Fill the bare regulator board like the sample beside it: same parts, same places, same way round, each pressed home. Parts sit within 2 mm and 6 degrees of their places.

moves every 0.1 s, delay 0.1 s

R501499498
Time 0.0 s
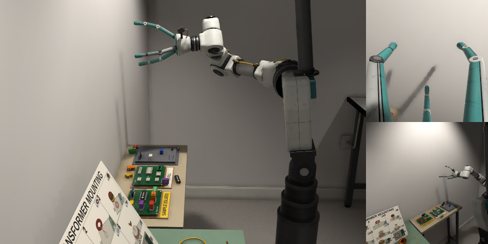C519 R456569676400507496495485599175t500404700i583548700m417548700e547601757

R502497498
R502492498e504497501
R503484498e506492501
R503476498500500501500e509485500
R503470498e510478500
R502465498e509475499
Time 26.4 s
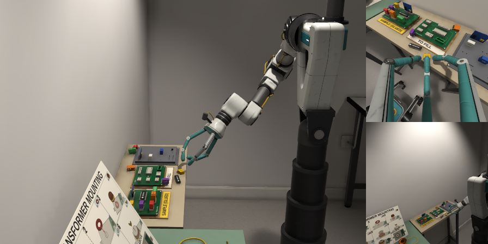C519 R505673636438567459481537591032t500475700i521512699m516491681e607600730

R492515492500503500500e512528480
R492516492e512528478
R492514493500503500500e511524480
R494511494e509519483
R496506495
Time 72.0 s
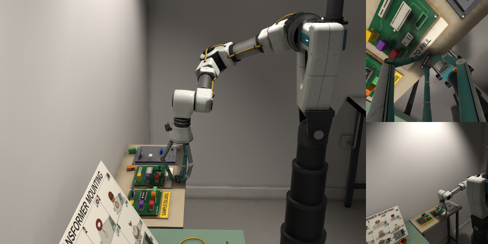C519 R496678615495600499598506518034t500477699i520512700m480512699e533585699

R501498499t500501500
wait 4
Rt500503500i497498499m502499500
Rt500508500i492495499m507496500
Rt500511500i490494500m510494500
Rt500504499i495497499m505497499
Rt500517493i478487490m521487490
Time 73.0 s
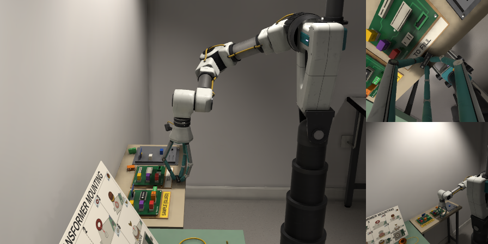C519 R496677615495600499598506518019t500484700i513508700m486509700e533585699

Rt500531485i462478478m537478479
Rt500536482i461475474m539475475
Rt500531485i467477478m533478479
Rt500531485i467477478m534477478
Rt500532485i466476477m535476477
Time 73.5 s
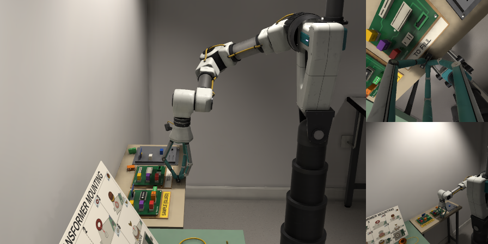C519 R496677615494600499598506518003t500490696i502506695m496506695e533585699

hold
hold
R501495500t500532484
R500490500
R497481501499502500500
R491475503499503500500
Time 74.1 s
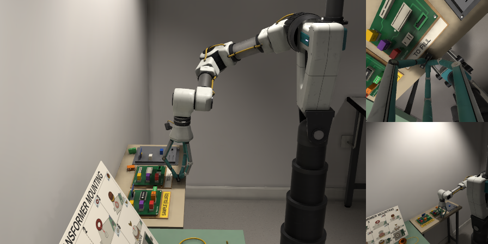C519 R496676616495600499598505518003t500490696i502506695m496506695e533585699

R477474509497506501500
R463477516497508501500
R450484521496510501500e501486510
R445490524495511501500e499487506
R448498523495511501500
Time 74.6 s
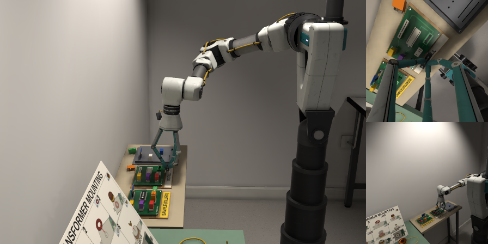C519 R484668621494600496599507508003t500490696i502506695m496506695e533580702

R456504519496510502500
R471509513497507502500
R484511506
R494508502499502501500
R499504500
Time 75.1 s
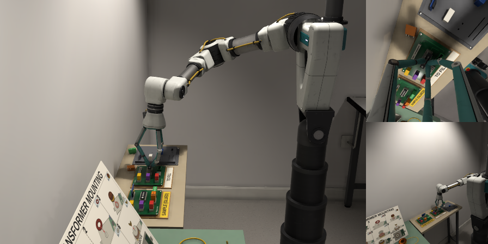C519 R470670627492599492600508497003t500490696i502506695m496506695e532579703

hold
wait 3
R500499498
R500500499
R500501499
R501503499
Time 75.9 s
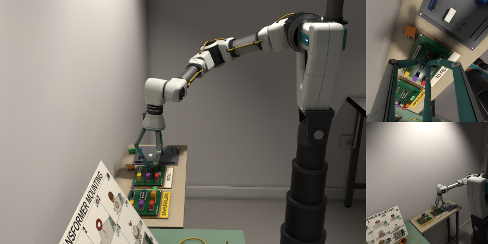C519 R469671627491599491600508497003t500490696i502506695m496506695e533579702

R501504499
hold
R501503500
R501502501501500500500
R501503501
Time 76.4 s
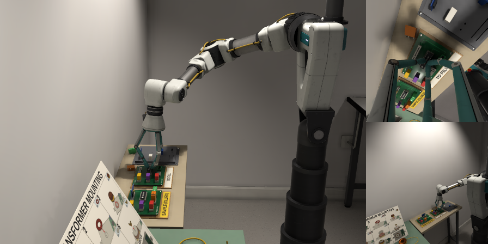C519 R469672627491599491600509497003t500490696i502506695m496506695e533580702

R501504501503500499500
R501506500504500499500
R501508499506500499500
R501509498506500500500
R501511498506500500500
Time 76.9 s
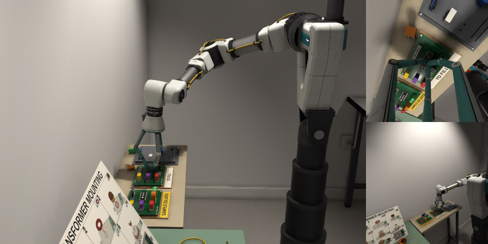C519 R469673627491600495600509497004t500490696i502507695m496506695e532580701

R502512499505500500500
hold
hold
hold
R501508500t500531485i466475477
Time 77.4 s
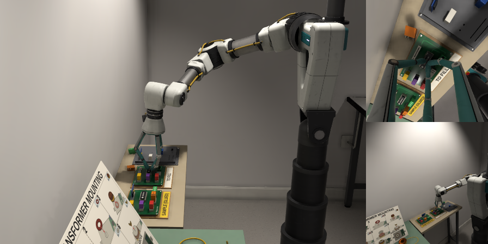C519 R469674627491600500600509498004t500490696i502507695m496507695e530580698

R501506500t500522491i477482486m524482486
R501505500t500502499i499494498m502495498
R501504500t500488503i516504504m486504504
R501502499t500486504i518505505m484505505
R501500499t500484505i517506505m484506505
R502499499t500493502i516506505m484507505
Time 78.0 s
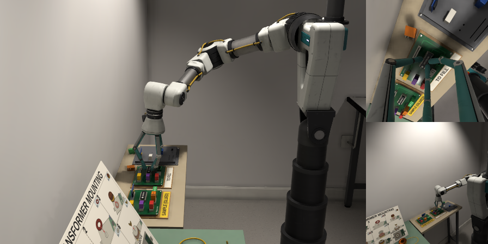C519 R469673627491600500600509498018t500478699i509507696m491507696e530580697

R502497500t500500499i516507505m485507505
R502493500t500503499i514507504m488506503
R502489500i509505502m501500499
R501488499i497499499m504498499
Ri494497498m504498499
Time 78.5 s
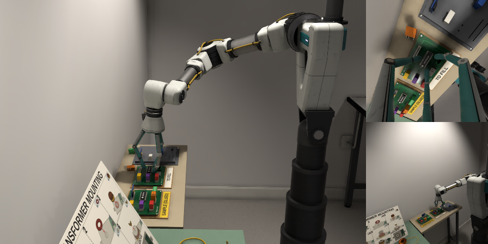C519 R469671627491600500600509498041t500477699i527515701m476514700e530580698

R501496499m502499500
hold
Ri499500500
hold
R501498499500501500500t500497500i502502500m498501499
R501494499500502500500t500491500i507504500m493504499
R501490500500505501500t500486500i512507500m488507500
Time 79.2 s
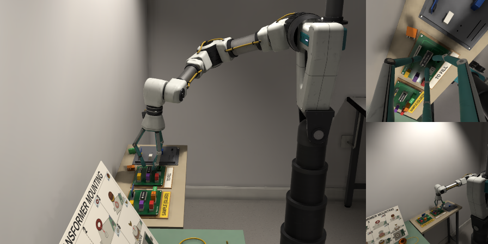C519 R469670627491600500600509497036t500476699i521512699m479512700e529579698

R500485503499514504500t500487500i512507500m488507500
R500483507497524507500i507504500
R498484513495533510500m497502500
R497486518494538512500
R495488522492540512500
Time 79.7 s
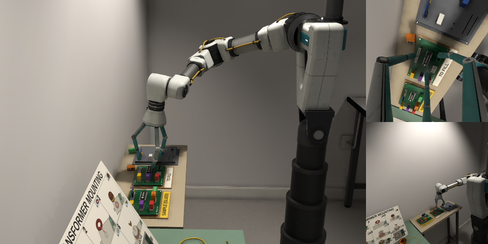C519 R469665629486599500596514476068t500460699i535520699m465520699e532579702

R494491525491541513500
R492492528489542513500
R493494528488541513500e527510525
R492494529486541513500
R492495529485540513500
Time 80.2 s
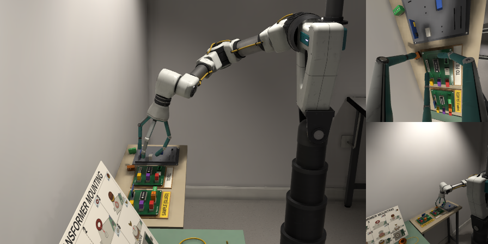C519 R465662639469595501565522428068t500460699i535520699m465521699e541583711

R492496530483540513500
R492498529482539513500
R492498529480538513500
R492499527479538514500
R493500526478537514500
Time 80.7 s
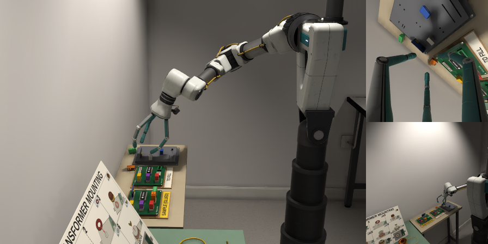C519 R460660650454589501515509402068t500460699i535520699m465521699e553588719

R494502523478536513500
R496504520478532512500
R497505515480527511500
R499505509484521509500
R500505504489514506500
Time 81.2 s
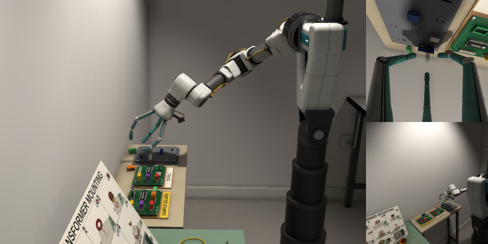C519 R457661660440580501470478407068t500460699i535520699m465521699e564594723

R501503501494508504500
R500501500497504502500
hold
R501499499
hold
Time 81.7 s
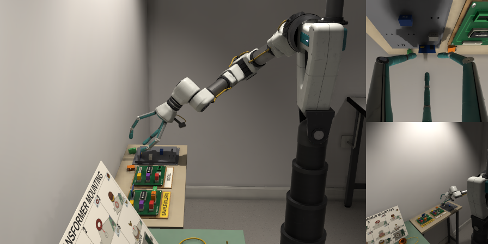C519 R456662661435576501460467414068t500460699i535520699m465521699e568597723

hold
R500503499
R499508499e499500499
R497513499
R496516499501500501500
R496515499
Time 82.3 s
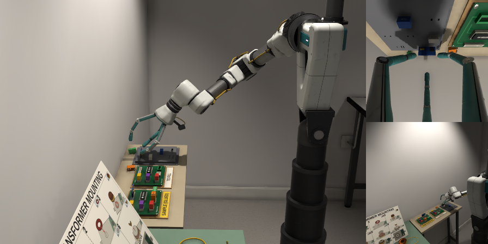C519 R456665661435576502460467415068t500460699i535520699m465521699e568598722

R497513499
R498508499
hold
hold
hold
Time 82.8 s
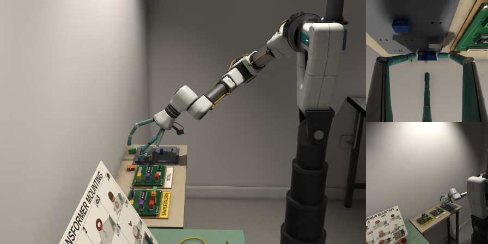C519 R454670661435576502460468414068t500460699i535520699m465521699e567600720

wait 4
R500498499
hold
hold
Rt500507500i494497500
hold
hold
Rt500504500i496497500
Rt500505500i495495500
